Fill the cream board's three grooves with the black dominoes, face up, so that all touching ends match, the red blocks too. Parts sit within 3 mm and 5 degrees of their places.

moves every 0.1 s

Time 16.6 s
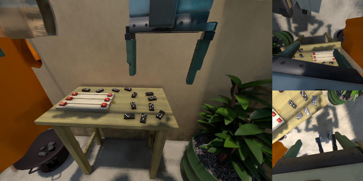C531 R509521294499600500592501462110e562502250 L436507283500600501407500538110e379482241

hold
R500503501 L500503501e499505504
R501510501e502511503 L501510501e497514510
R501516501e503517504 L501516502e497522512
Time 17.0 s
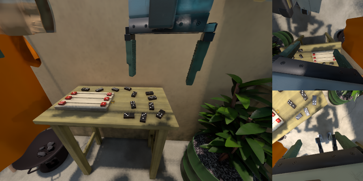C531 R509521294499600500592501462110e562501250 L436507283500600501407500538110e378482242

R500516500e502516504 L500515501e497522509
R499509499e501509502 L499509498e498515505
R499501498 L499502497e498506502
hold
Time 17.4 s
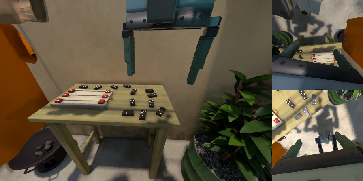C531 R508520292499600501592501462110e562501249 L435506281500600501407500538110e376484243

hold
hold
hold
R510505497
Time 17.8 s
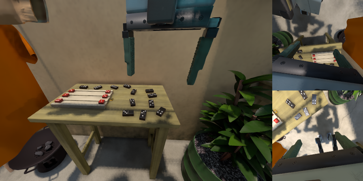C531 R509520292500600500592501462110e562501249 L435506281500600501407500538110e376484243

R522509494
R535513491
R543515487
R547516484
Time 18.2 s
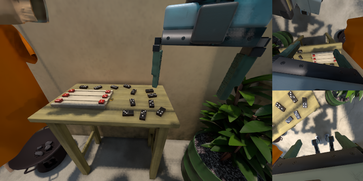C531 R522525288499600501592501462110e577506247 L435506281500600501407500538110e376484243

R547514482
R546512480e544512478
R546511478e543511473
R546509477e539513473
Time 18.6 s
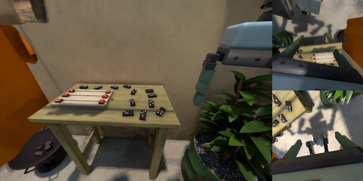C531 R545532278499600501592501462110e597511238 L435506281500600501407500538110e376484243

R546508476e536511470
R545507475e535507463
R543506474e531505461
R537504477e525505465
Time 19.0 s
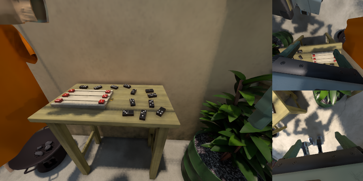C531 R564534267499600501592501462110e613515222 L435506281500600501407500538110e376484243

R528502483e516503474
R516501490e509501484
hold
hold
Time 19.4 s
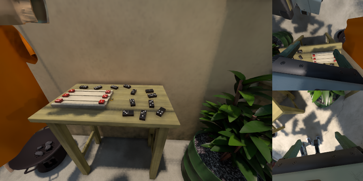C531 R570535264499600501592501462110e617517215 L435506281500600501407500538110e376484243

hold
hold
B500497503
B501491508
B503485514
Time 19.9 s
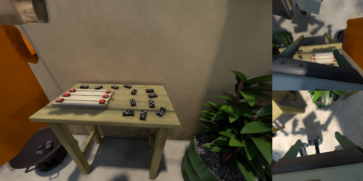C531 R570535264500600500592500462110e618516215 L435507281500600501407500538110e377484243

B504479520
B504474524
B505470528
B506468530
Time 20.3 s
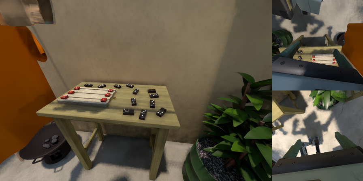C531 R570535264500600500592501462110e619516216 L435507281500600501407500538110e377484242

B506466533
B506465533
B506465533
B505467531
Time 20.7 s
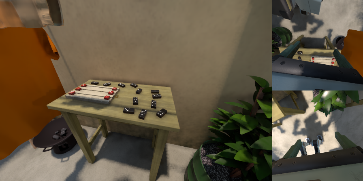C531 R570535264499600501592501462110e617516215 L435506281500600501407500538110e376484244

B505470528
B505474525
B504479520
B502484515
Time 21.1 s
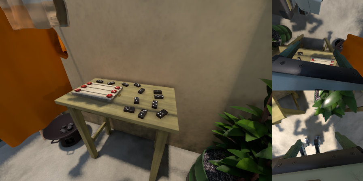C531 R570535264499600500592501462110e617516215 L435506281500600501407500538110e376484243

B501490510
hold
L499500501
hold
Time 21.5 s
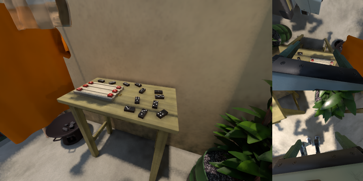C531 R570535264499600500592501462110e617516215 L435506281500600501407500538110e376484243

hold
hold
hold
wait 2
L498501501500499499500
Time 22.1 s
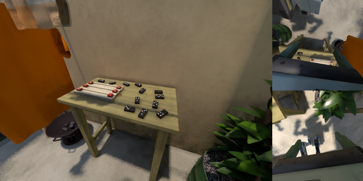C531 R570535264499600501592501462110e617516215 L435506281500600501407500538110e376484243

L494502502500498498500
L489504503500496498500
L485506503500495497500
L482508504499493495500e484516496
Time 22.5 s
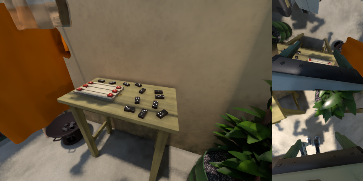C531 R570535264499600501592501462110e617516215 L430508282505600501405504532110e372488243

L479510506499492494500e482519496
L477513507498492494500e479524498
L477517507498492493500e478528501
L478522508497492492500e477534503
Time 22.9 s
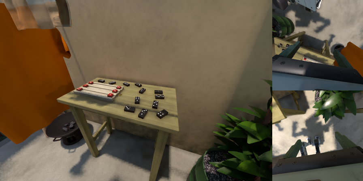C531 R570535264499600501592501462110e617517215 L420515285516599499403515519110e363499242

L480525508496492492500e479537505
L484529510495493492500e481540509
L489531510495495492500e484542513
L495533510495496493500e488543517
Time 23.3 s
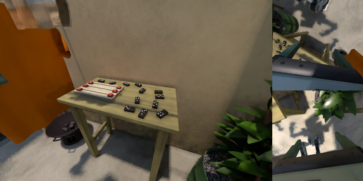C531 R570535264499600501592501462110e617516215 L414528290529596494405529509110e355516246

L503535511494498494500e492544522
L511534511494500494500e498542527
L518533510495502495500e503541531
L524531509495504497500e509537534
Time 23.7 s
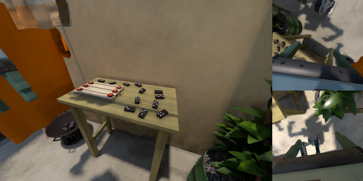C531 R570535264499600501592501462110e617516215 L418541294536592487407537506110e353535258

Re499500500 L531528507496506499500e515532538
L536525505497507500500e520528541
L540520503499508502500e524522541
L541517500501509503500e527515539
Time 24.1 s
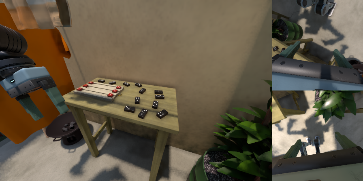C531 R570535264500600500592501462110e617517215 L435553296533592479408537515110e362547275

L542514497502509504500e531508538
L540511495503509506500e533502536
L538508493505509506500e535497533
L536507492506509507500e534491529
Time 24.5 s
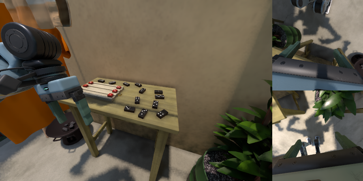C531 R570535264500600500592501462110e617517215 L453557294522596480408527530110e376548291

L531506491507509507500e532486524
L527504491508508507500e531486521
L524504491508506506500e530486517
L520503492507506506500e526484513
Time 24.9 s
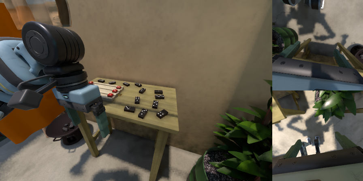C531 R570535264500600501592501462110e617517215 L464559290509599490410513542110e390543301

L516503493507505506500e523486511
L513503494506504505500e520487508
L511502495505503504500e516489506
L507501496504502503500e512489503
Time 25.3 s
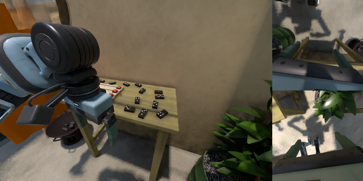C531 R570535264500600501592501462110e617517215 L470560288501600498412502548110e399536305

L504501498503502502500
L502500499
hold
hold
hold
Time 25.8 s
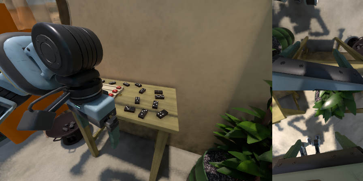C531 R570535264499600501592501462110e617517215 L470561287500600500413500549110e402535305

B507500500
B520500500
B536501500
B548501499
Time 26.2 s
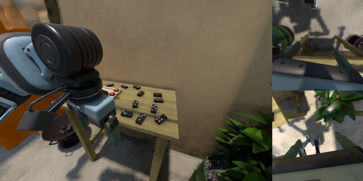C531 R570535264500600501592501462110e617517213 L470561288500600500413500549110e401535303

B554501499
B554500500
B547500500
B534500500
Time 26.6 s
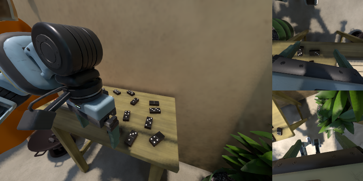C531 R570535264499600500592501462110e616517213 L470561287500600500413500549110e400535303

B519500499
hold
hold
hold
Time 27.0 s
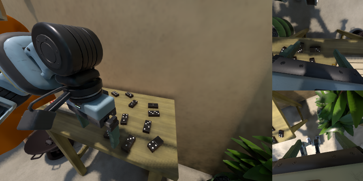C531 R570535264499600500592501462110e617517215 L470561288500600500413500549110e401535305

hold
hold
hold
hold
L507502500500500500460e504495501
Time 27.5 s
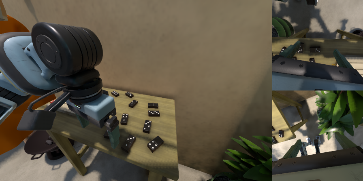C531 R570535264499600501592501462110e617517215 L470561288500600500413500549110e401535305

L516504501500500500460e509489502
L526506502500500500460
L532508502500500500460
L533509502500500500463
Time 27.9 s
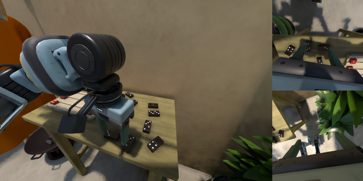C531 R570535264500600501592501462110e617517215 L482564288500600500413500549060e410532308

L530508502
L522508501501500499500
L514508501
L506505500
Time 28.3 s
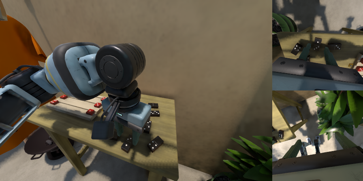C531 R570535264500600500592501462110e617517215 L491567289500600501413500549044e420533310

hold
hold
hold
L500508500500499500500
L500516501
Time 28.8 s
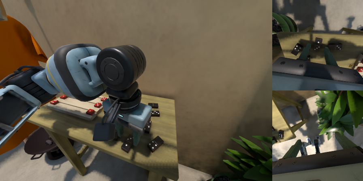C531 R570535264499600501592501462110e617517215 L491567289501600501413500549044e420534310

L499516501
L500510500
L500505500
hold
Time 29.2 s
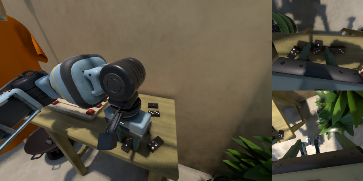C531 R570535264499600501592501462110e617517215 L491573289500600501412500548044e419537310

L500500500
L500499500500500500460
L500500500500500500460
L500500500500500500465
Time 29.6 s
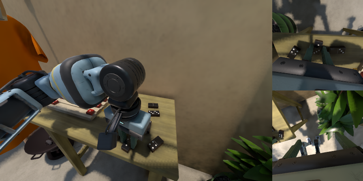C531 R570535264499600501592501462110e617517215 L491573289500600501412500548023e419537310

hold
hold
hold
L500491500
L499481501500499500500e501486498
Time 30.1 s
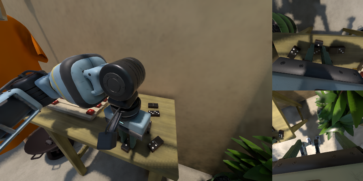C531 R570535264499600500592501462110e617517215 L491572289500600500412500548023e419537310

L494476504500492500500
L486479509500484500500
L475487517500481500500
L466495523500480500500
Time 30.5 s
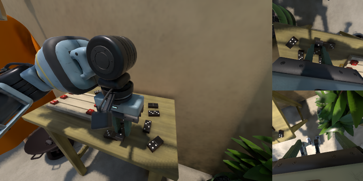C531 R570535264499600501592501462110e617517215 L485563293501600501405500531023e413532308

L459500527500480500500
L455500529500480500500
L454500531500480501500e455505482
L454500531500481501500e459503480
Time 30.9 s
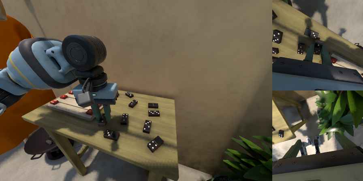C531 R570535264499600501592501462110e617517215 L466563305501600500400501500023e393535302

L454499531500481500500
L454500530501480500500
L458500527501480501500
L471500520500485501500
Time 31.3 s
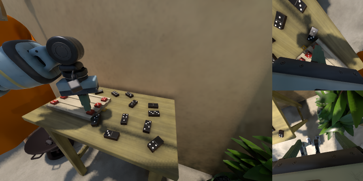C531 R570535264499600501592501462110e617517215 L448563317501600501403501475000e379537293

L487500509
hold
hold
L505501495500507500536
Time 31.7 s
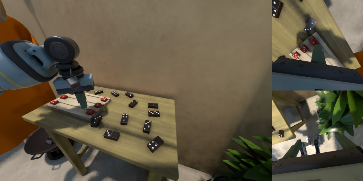C531 R570535264499600501592501462110e617517215 L443563320500600500406501466000e378538292

L510502490500514500500
L517502484500517500500
L522503479500516500500
L522503478500516500500
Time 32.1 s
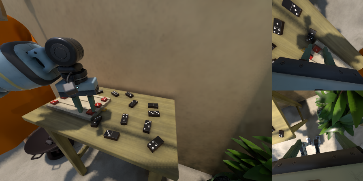C531 R570535264499600500592501462110e617517215 L450564314500600501401500488036e381538294

L519503481500516500500
L514505487500513500500
L509507491500509500500
L504505496500505499500
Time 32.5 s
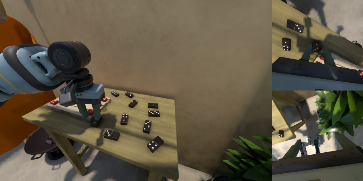C531 R570535264499600500592501462110e617517215 L456566308500600501400500506036e385538297

L501502499
hold
hold
L501509500
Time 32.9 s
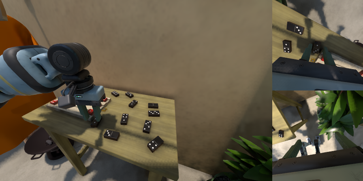C531 R570535264499600501592501462110e617517215 L456567307501600501400501509036e384539297

L501517501
L500516501499499501500e498503499
L500510500
L500504500500500500500
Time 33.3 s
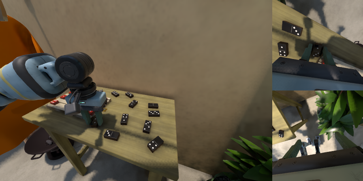C531 R570535264499600501592501462110e617517215 L457573308500600500400500508036e384540297

hold
hold
L500500500500500500464
hold
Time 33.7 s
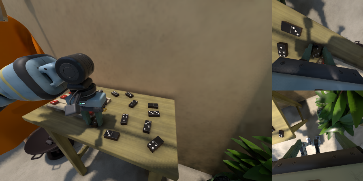C531 R570536264499600501592501462110e617517215 L456574308500600500400500508035e384541297

hold
hold
hold
hold
L500491500
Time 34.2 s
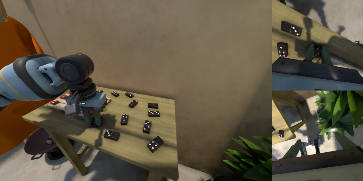C531 R570536264499600501592501462110e617517215 L456574308500600500400500508023e384541297

L500481501500499500500
L496477504500492500500
L490478509500484500500
L483486517500480500500
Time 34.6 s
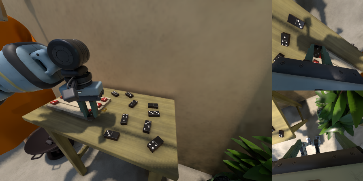C531 R570536264499600501592501462110e617517215 L453564311500600500400500492023e384538297

L477495522500480500500
L474500524501481500500
L475500523501481500500
L482499517500480500500
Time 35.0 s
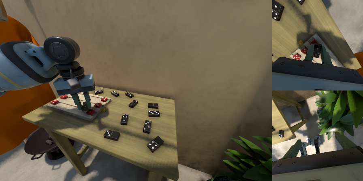C531 R570536264499600501592501462110e617517215 L443563320501600500407501463023e378539292

L488500511500479500500
L494500506500473500500e495497496
L499500502501465500500
L501499500501461500500
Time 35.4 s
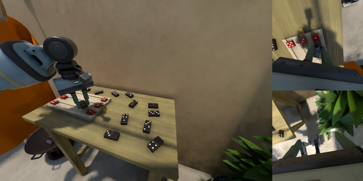C531 R570536264499600501592501462110e617517215 L441563322501600501433501426023e376538291

L500501499500463500500
L500504500500469500500
L500507500500478500500
L500506500500488500500
